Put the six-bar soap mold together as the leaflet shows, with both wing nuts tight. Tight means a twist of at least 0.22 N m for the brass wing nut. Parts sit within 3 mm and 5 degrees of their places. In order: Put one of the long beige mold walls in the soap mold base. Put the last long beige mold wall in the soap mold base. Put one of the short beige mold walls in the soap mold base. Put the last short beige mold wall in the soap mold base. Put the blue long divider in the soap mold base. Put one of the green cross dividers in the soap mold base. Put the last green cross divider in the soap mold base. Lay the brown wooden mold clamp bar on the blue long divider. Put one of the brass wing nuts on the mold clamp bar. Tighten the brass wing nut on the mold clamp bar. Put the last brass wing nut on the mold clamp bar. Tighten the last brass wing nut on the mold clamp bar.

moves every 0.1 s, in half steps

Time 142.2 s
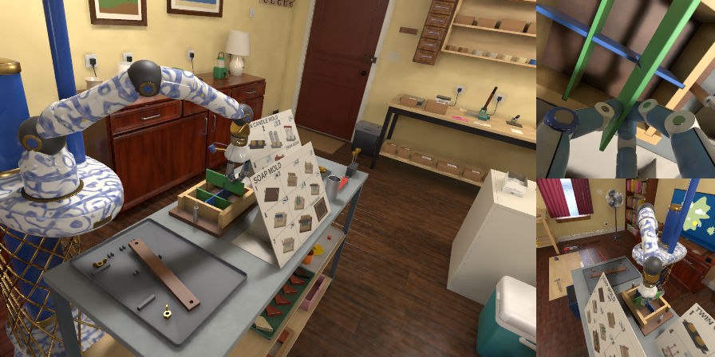C528 R485643512498600501550500587000t500489646i506504645m496504645e422551471

R499510498
R499510498e504506494
R500508500e504506494
R500504500
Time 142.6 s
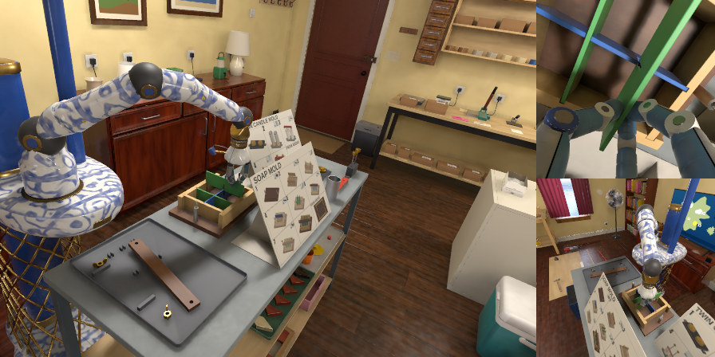C528 R486645511498600501550500587000t500489646i506504645m496504645e423553470

hold
hold
R500502500
R500506500
R500510500499500498500
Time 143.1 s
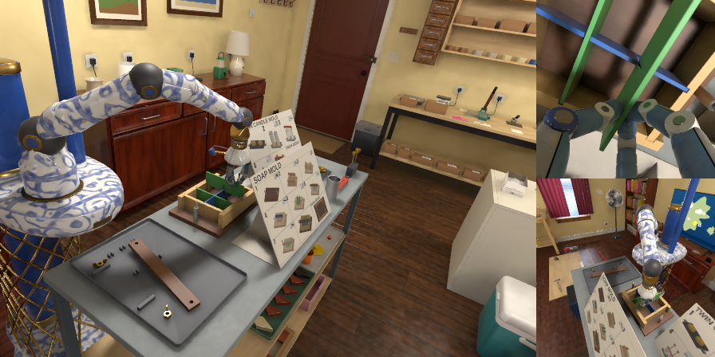C528 R486646511498600501550500587000t500489646i506504645m496504645e423553470

R497510499
R498510501
R500510500
R500510500
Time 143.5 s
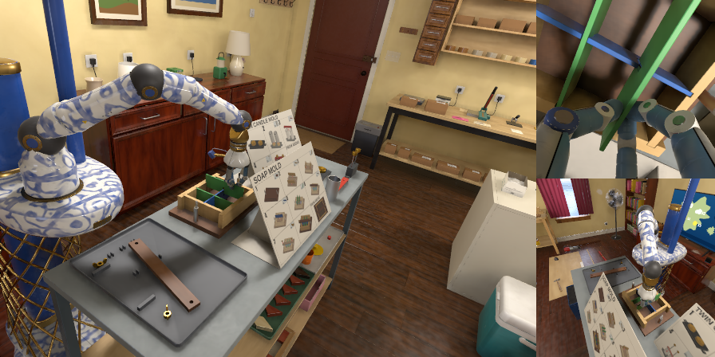C528 R485648512499600501550500587000t500489646i506504645m496504645e424553470

R499510498
R500510500
R500510500
R500510500
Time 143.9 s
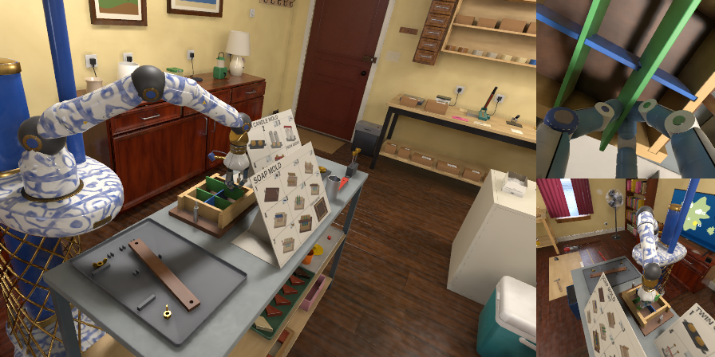C528 R485651512499600501550500587000t500489646i506504645m496504645e424555470

R500510500
R500510500
R499510498
R499510498
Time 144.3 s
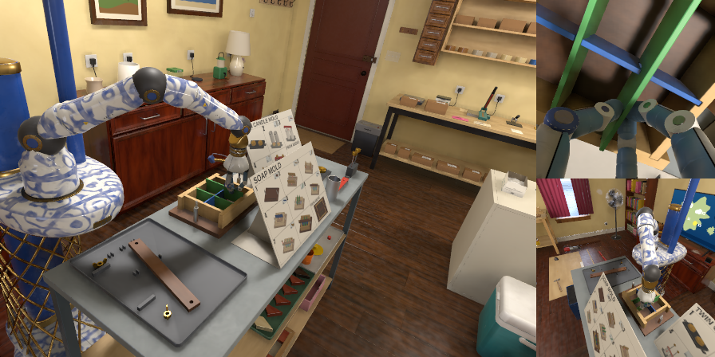C528 R486653512499600501550500587000t500489646i506504645m496504645e425556471

R500510500
R500512500
R500512500
R498510501
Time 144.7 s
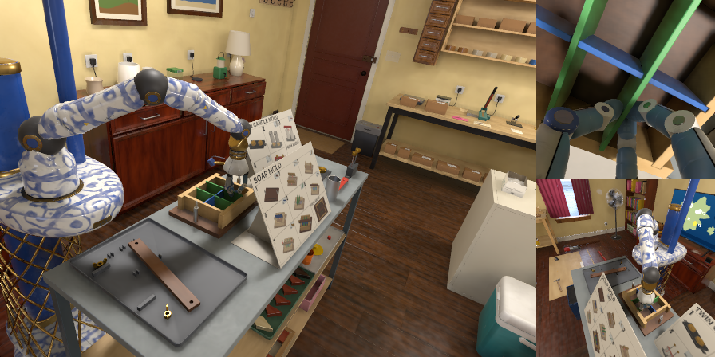C528 R486656511499600501550500587000t500489646i506504645m496504645e426557471

R498508501
R500506500
R500502500
hold
R500500500
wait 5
Rt500515492i482489487m518489487
Rt500500499i499500500m501500500
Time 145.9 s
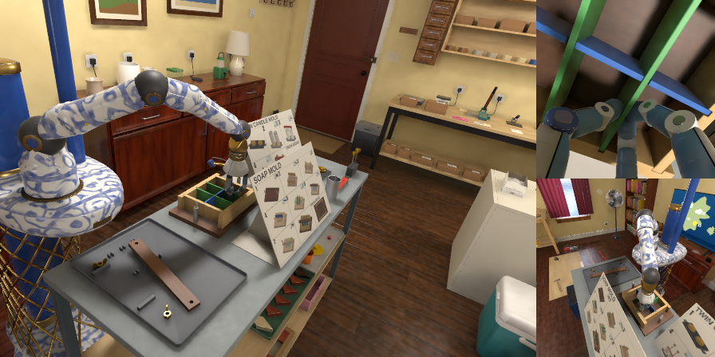C528 R486657511499600501550500587000t500489646i506504646m495504646e426557471

Rt500499500i501500500m499500500
Rt500499500i501501500m499501500
Rt500499499i501500499m499500499
Rt500498499i502501499m498501499
Rt500494500i506503500m493503500
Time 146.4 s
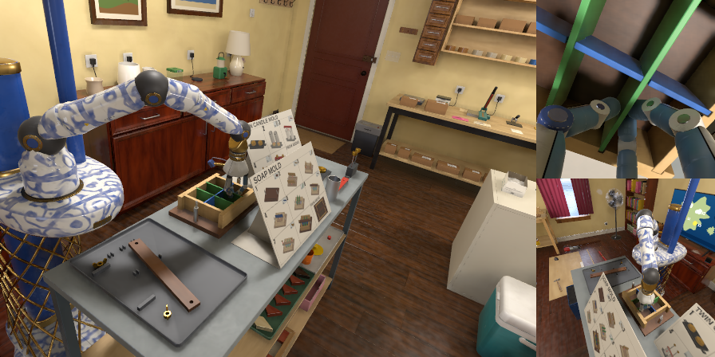C528 R486657512499600501550500587007t500485646i509506646m493506646e426557471

Rt500494501m492503501
Rt500497501i505502501
Rt500501501
Rt500502500i502501500
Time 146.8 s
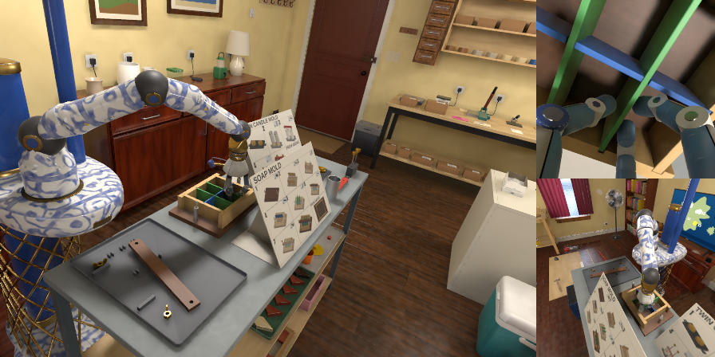C528 R486657512499600501550500587018t500482647i514508646m486509647e426557471

Rm499500500
hold
R501500502
hold
R500498500
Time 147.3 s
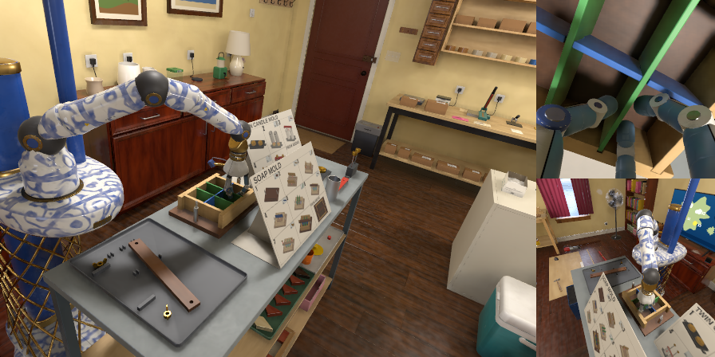C528 R486657512499600501550500587019t500483646i515509646m485509647e426558471

R500492500
R500486500
R500476500
R500464500
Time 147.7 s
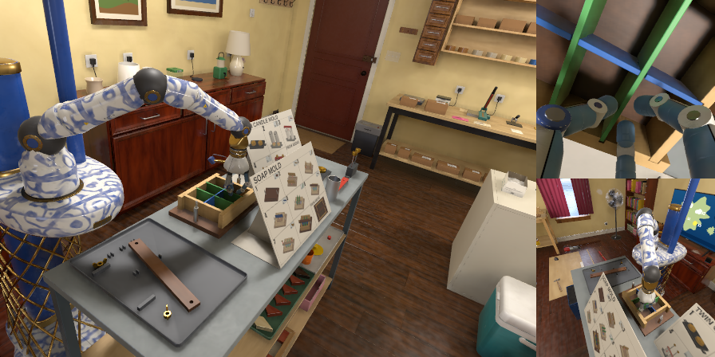C528 R486653512499600501550500587019t500483646i515509646m485509647e425556471

R500464500
R500472500
R500484500
hold
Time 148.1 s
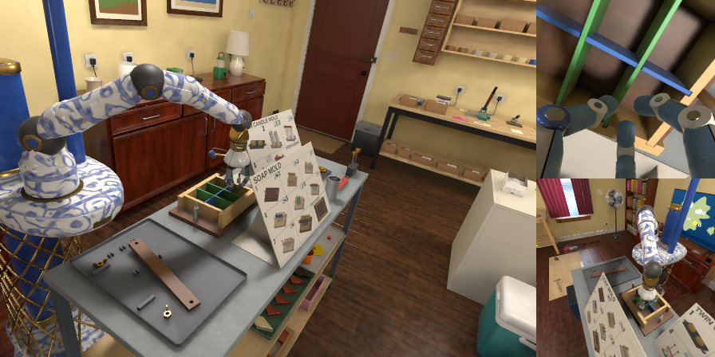C528 R486648512499600501550500587019t500483646i515509646m485509647e424553471

hold
hold
R494498479500502500500t500494500i505503500m495503500
R483496453t500488500i510506500m490506500
R473492422500504500500t500484500i514508500m486508500
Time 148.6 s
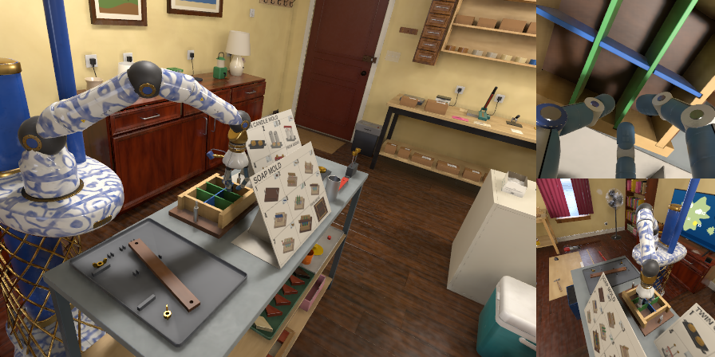C528 R484647507499600501551500586028t500477647i519511646m481511647e422551467

R466490399501506502500t500483500i516509500m484509500
R462490388501506502500t500487500i512507500m487507500
R459492383501506502500
R457494382500508504500
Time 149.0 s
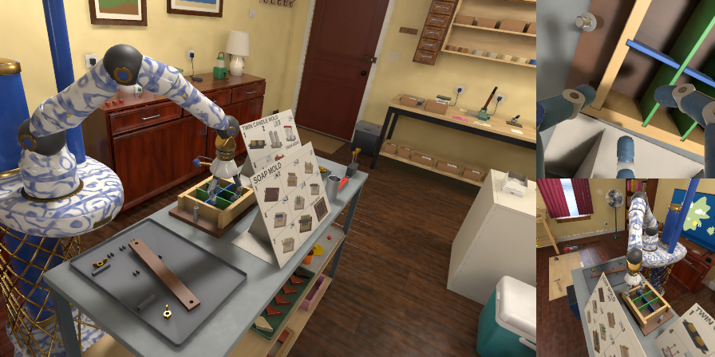C528 R476646483499600501555499584063t500460647i534520646m466520647e414540454

R459496381500508504500
R459498383500506504500
R459502383500506504500
R459512383501508502500
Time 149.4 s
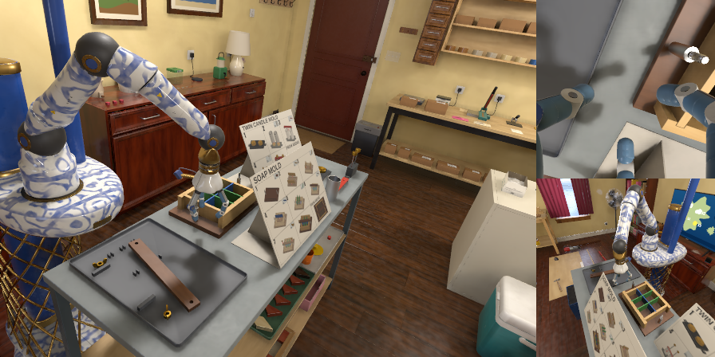C528 R467646457497600502559500581066t500459647i535520646m464520647e405534442

R460520385501508502500
R461530386500506504500
R462536388500506504500
R463542392499506503500
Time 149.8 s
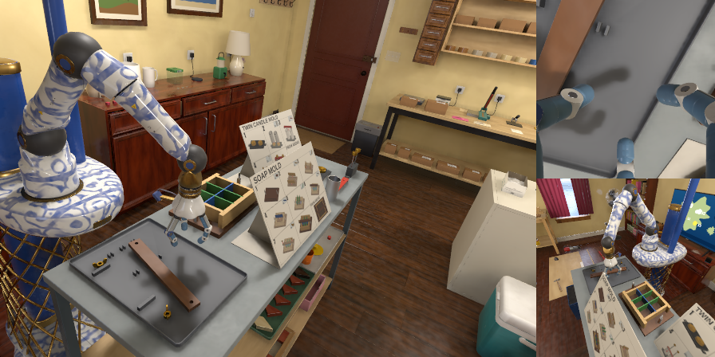C528 R458652432495600503563501578066t500459647i535520646m464520647e400535431

R464542400498506501500
R474536424500506500500
R482524449
R492512475498502501500
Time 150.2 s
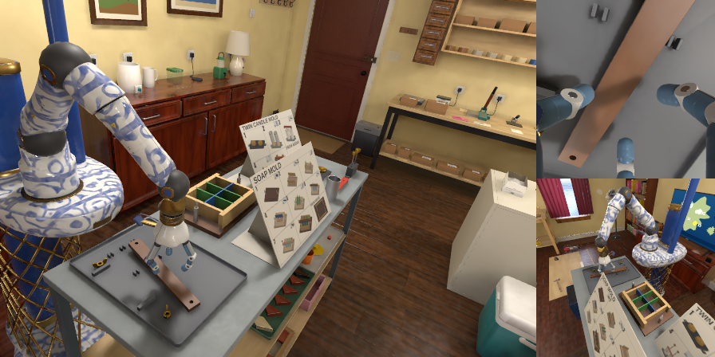C528 R452660415495600504566500575066t500459647i535520646m464520647e399539422

hold
hold
hold
hold
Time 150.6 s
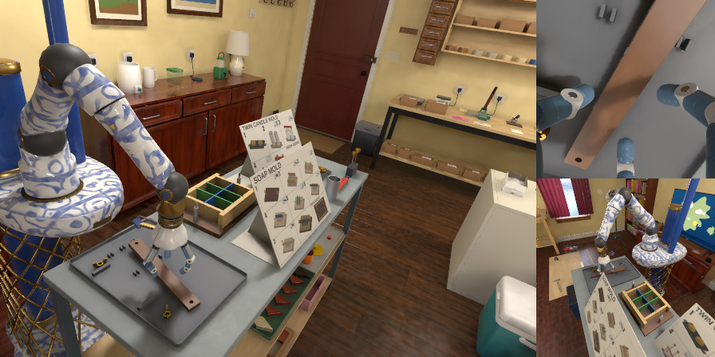C528 R452660414495600503566501575066t500459647i535520646m464520647e399539422

R498504501
R498510501
R500512500
R500510500
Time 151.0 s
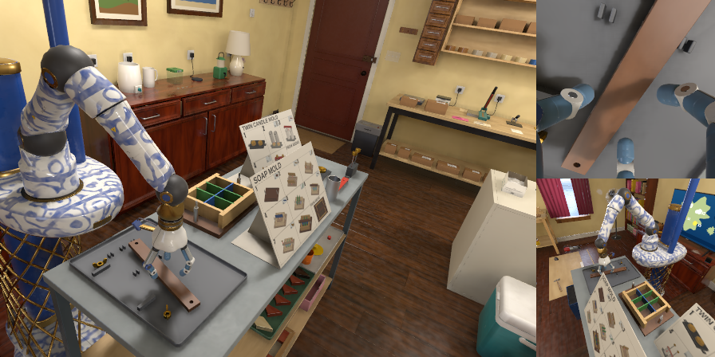C528 R451662414495600503566502575066t500459647i535520646m464520647e400540421

R500510500
R500510500
R500510500
R499510503
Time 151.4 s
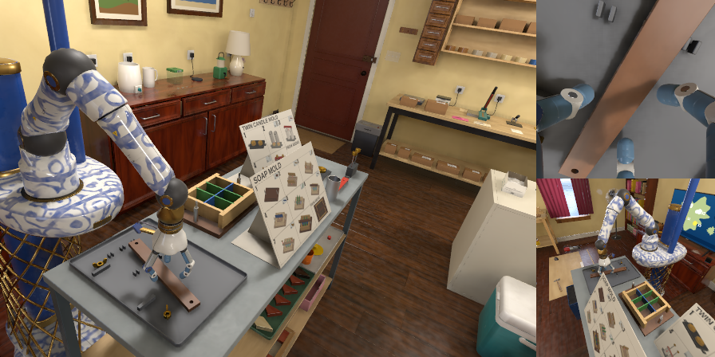C528 R451664414495600503566501575066t500459647i535520646m464520647e401541421

R499510503502500499500
R498512501
R500512500
R500510500
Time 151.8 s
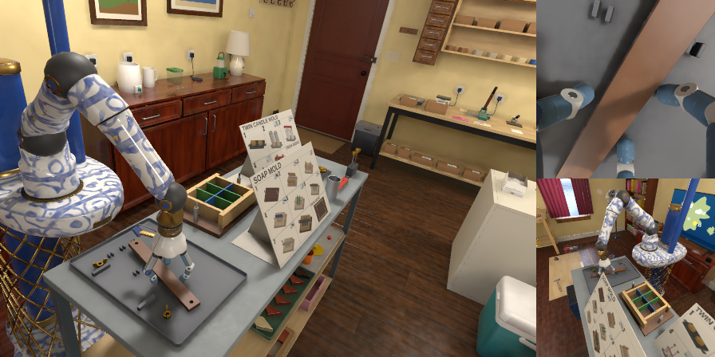C528 R451667414495600504566501575066t500459647i535520646m464520647e402543420

hold
hold
hold
Rt500516500i490494500m511494500
hold
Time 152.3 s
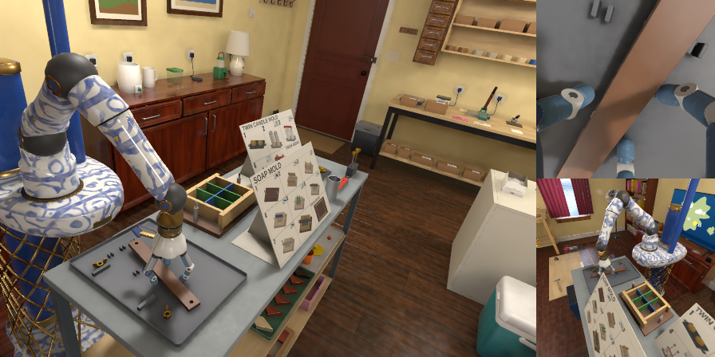C528 R451668414495600504566501575062t500462647i534520646m466520647e402543420

hold
Rt500511499i493495500m507495499
Rt500516497i491492499m509492498
Rt500521495i489489498m510489497
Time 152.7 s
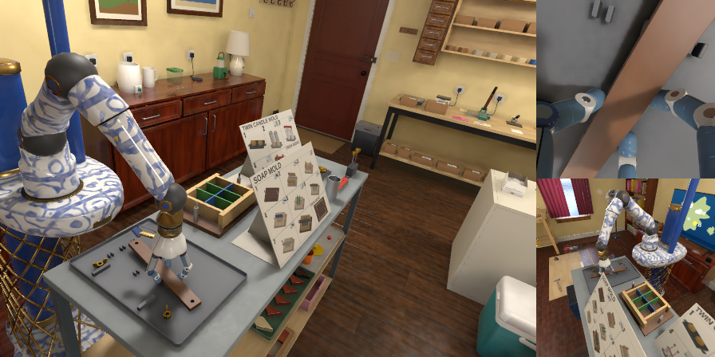C528 R451667414495600503566501575046t500471648i526518648m474518647e402543420

Rt500524492i489486497m511485496
Rt500527489i490483495m510482495
Rt500527487i492481494m509479493
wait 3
R500480500
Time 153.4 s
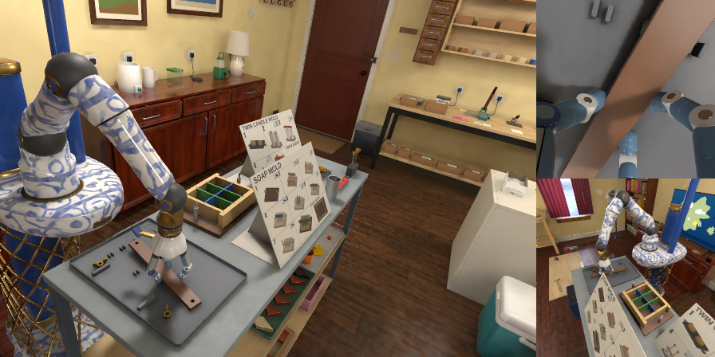C528 R451667414495600503566501575042t500471648i523517648m476517647e402543420

R500456504500502500500
R505432528499512498500
R513418555498526501500
R520426582498538501500
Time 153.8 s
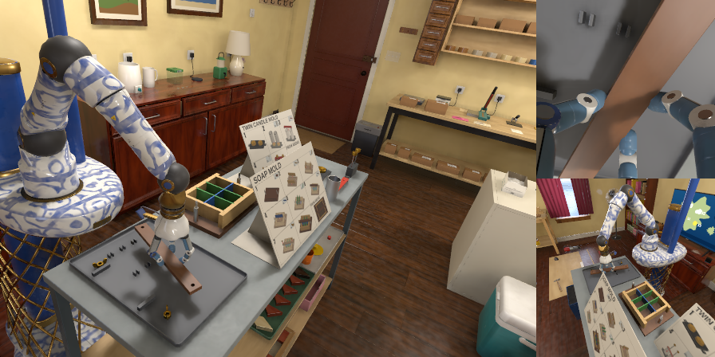C528 R452654420496600503573501568042t500471648i523517648m476517647e397535427

R524440602498546501500
R526452612498550501500
R527460616499552498500
R526468619499550498500
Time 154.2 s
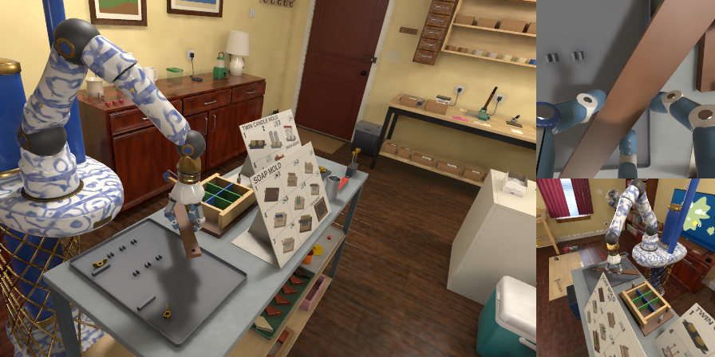C528 R458643445497600502593502536042t500471648i523517648m476517647e397529442

R527474621500550500500
R529480620500550500500
R527484621498550501500
R527480621497550499500
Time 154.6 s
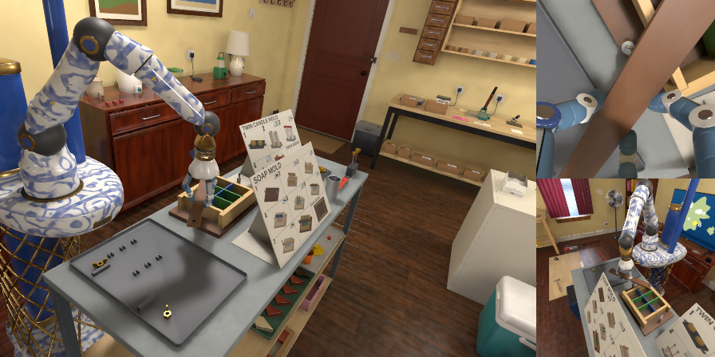C528 R464638471498600502600502499042t500471648i523517648m476517647e401529456

R528476618499550498500e519512553
R525474617499548498500e518516551
R524474609499544498500
R517480586499536498500
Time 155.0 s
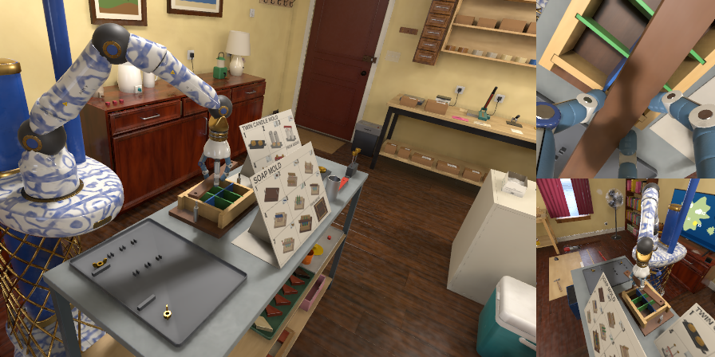C528 R470633497499600500593501463042t500471648i523517648m476517647e405532468

R512484556499524498500
R506492526502512499500
R503496507502504499500
hold
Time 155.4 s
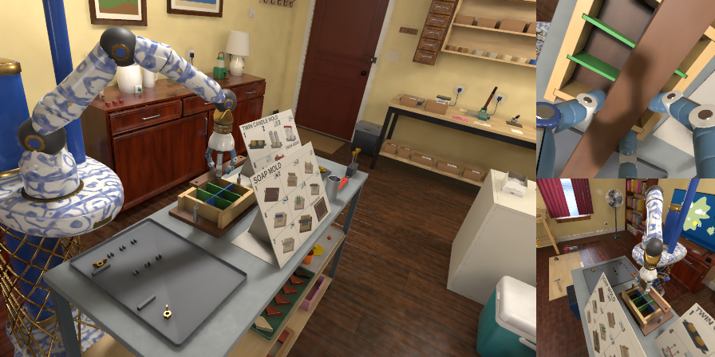C528 R472631505499600500588501452042t500471648i523517648m476517647e406534472

hold
R499514498
R501532497
R502548499502498499500
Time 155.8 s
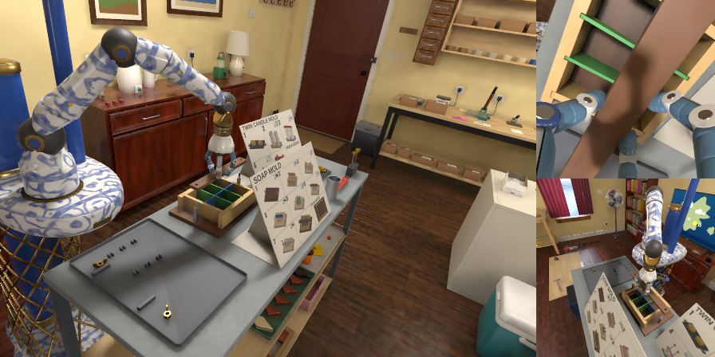C528 R472634504499600500588501452042t500471648i523517648m476517647e407535473

R500554500
R499544498
R499530498
R500514500
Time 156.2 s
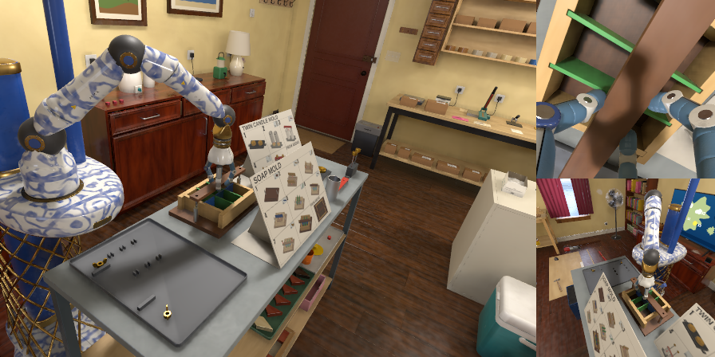C528 R472644504499600501588501453042t500471648i523517648m476517647e411538473

hold
hold
hold
R500500500
R500502500
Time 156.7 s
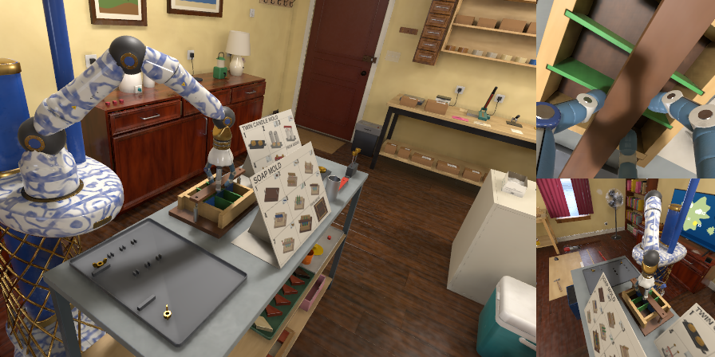C528 R472645504500600501588501453042t500471648i523517648m476517647e411538473

R500506500
R499508498
R499510498
R498510501
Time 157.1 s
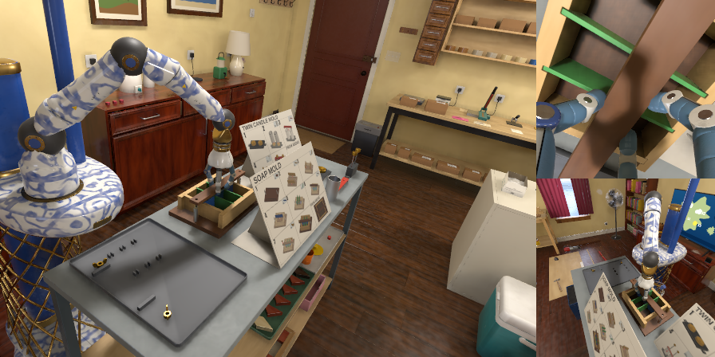C528 R472647504500600501588501453042t500471648i523517648m476517647e411539474

R498510501
R500510500
R500510500
R500510500
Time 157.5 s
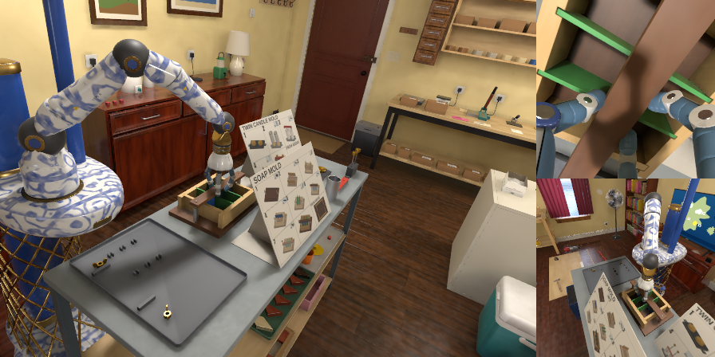C528 R472649504500600501588501453042t500471648i523517648m476517647e412540474

R499510498
R499510498
R500510500
R500510500
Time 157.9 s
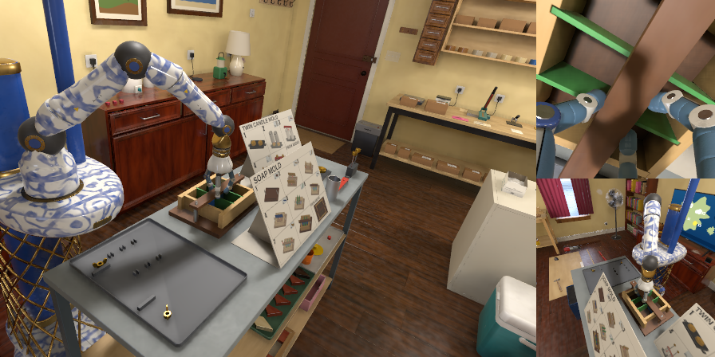C528 R472652504500600501588501453042t500471648i523517648m476517647e413541474

R500508500
R500504500
R500504500
hold
R500500500
hold
R500500500
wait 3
Rt500481499i513507500m487507500
Rt500483499m488507500
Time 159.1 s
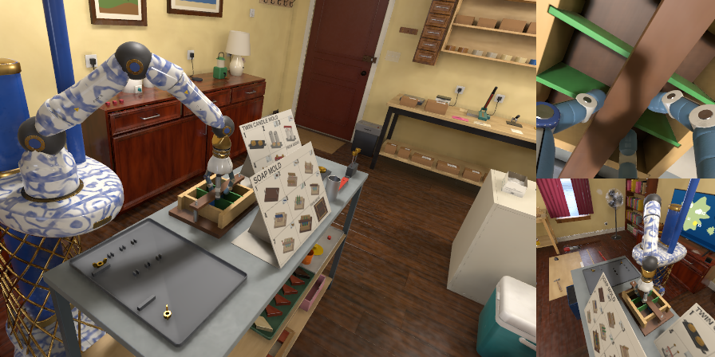C528 R472652504500600501588501453044t500470648i524517648m475517647e414542474

Rt500483498i513508500m487508500
Rt500485498i511507499m488508499
Rt500497499i504501499m495501499
Rt500503500i501498499m499498499
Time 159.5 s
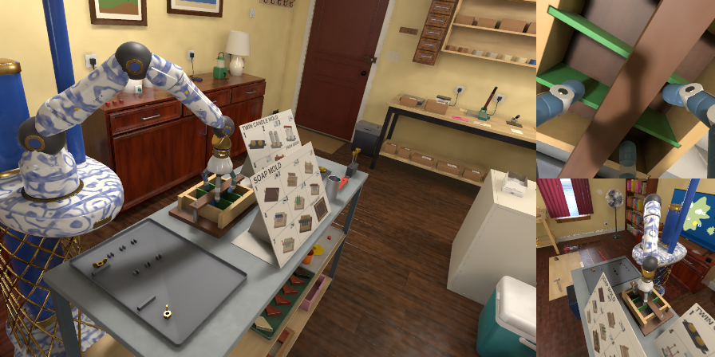C528 R472652504500600501588501453080t500449646i539525647m460525647e414542474

Rt500507501
Rm502498500
Ri499499500
Rt500501500
Ri500499500
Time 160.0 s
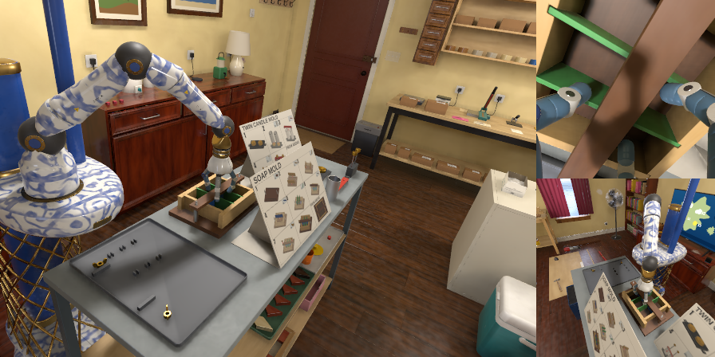C528 R472652504500600501588501453071t500456647i537522647m462522646e414542474

hold
R500496500
R499478498m500499500
R495458493500502500500
R480458461500508500500
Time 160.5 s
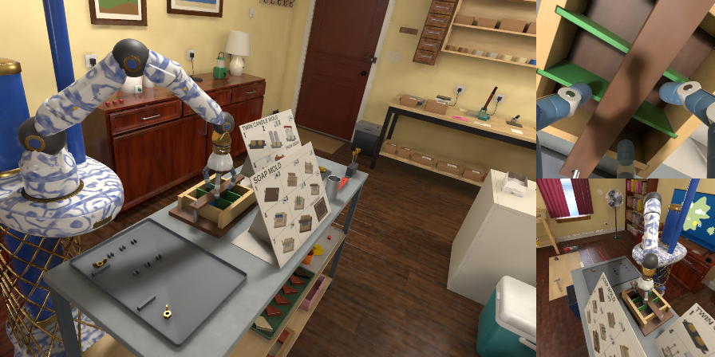C528 R472648504500600501588501453071t500456647i538522647m462522646e412539474

R465468424500514500500
R456484397500518500500
R454498385498520501500
R457504382499520503500
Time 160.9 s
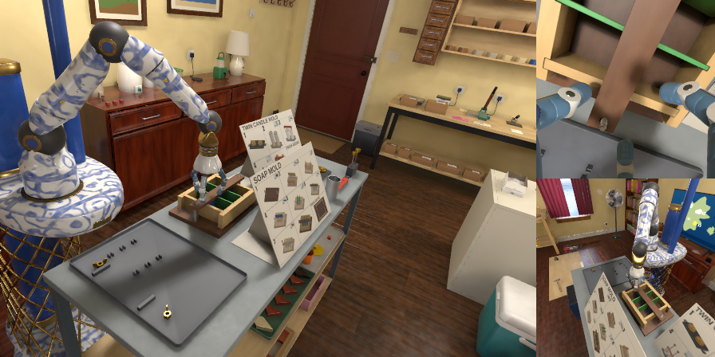C528 R463644483501600501581500442071t500456647i538522647m462521646e402530465

R460504380499520503500
R466504378498522501500
R472502377498522501500
R478502375501522502500
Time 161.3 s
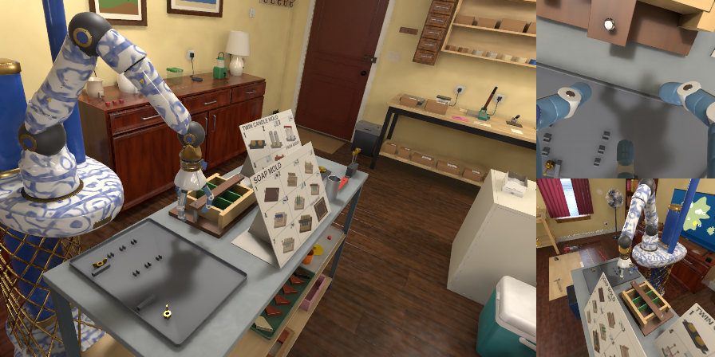C528 R456645460501600501572500431071t500456647i538522647m462521646e396526455

R483502373501522502500
R490506373498522501500
R495510375498520501500
R502516376498520501500
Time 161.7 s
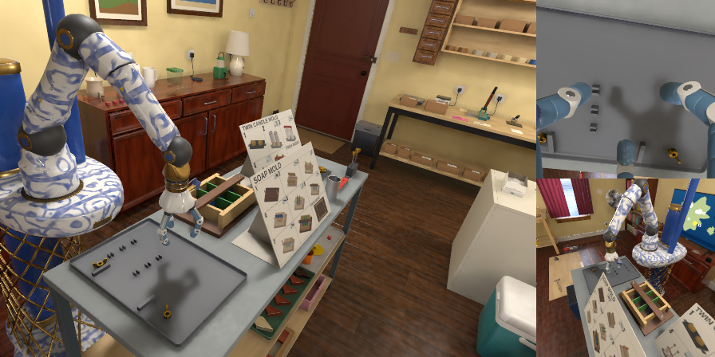C528 R453646428500600501558501419071t500456647i538522647m462521646e396528444

R508522376497522499500
R514530378497522499500
R517534381497522499500
R521538386497520499500
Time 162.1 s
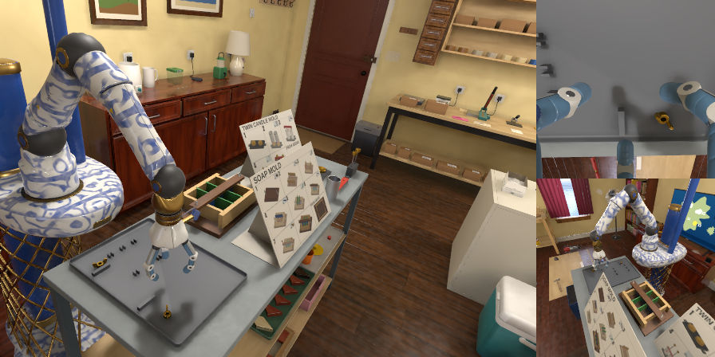C528 R455652401500600501544501410071t500456647i538522647m462521646e402536432

R524540393497518499500
R520534416497516499500
R515524446499510498500
R507510475499504498500
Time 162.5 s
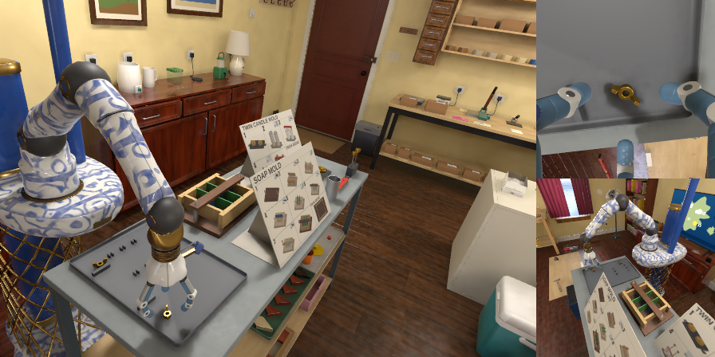C528 R459660383500600501533501406071t500456647i538522647m462521646e408548421

hold
hold
hold
R502500499i492495500m508496500
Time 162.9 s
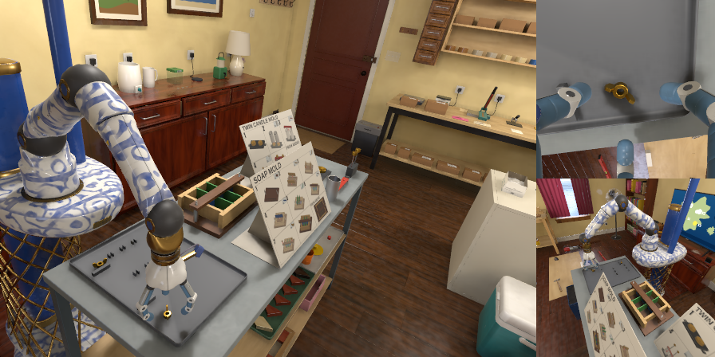C528 R460660382500600501533501406071t500456647i538522647m462521646e408548421

Ri489494501m510494502
Ri489494501m510494502
Ri488494500m511494501
Ri489494499m512494499
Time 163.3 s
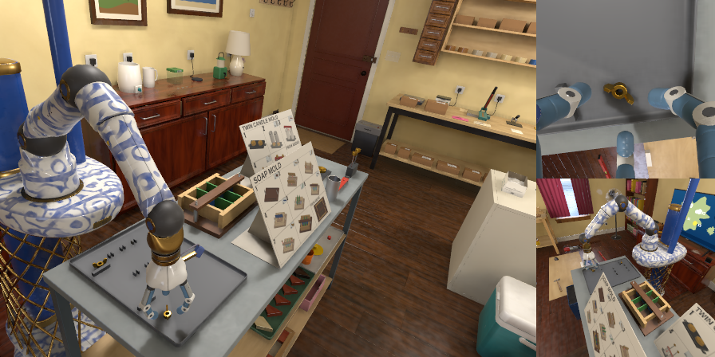C528 R460660382500600501533500406054t500456647i526515648m473515648e408548421

hold
hold
hold
hold
R500502500
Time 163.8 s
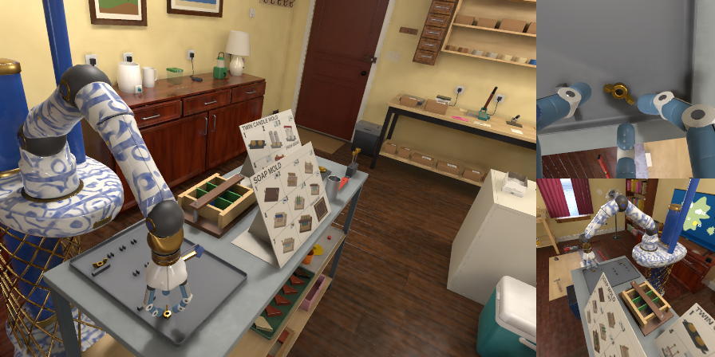C528 R460660382500600501533500406041t500456647i518511647m482511647e408548421

R500506500
R500510500
R500512500
R500510500
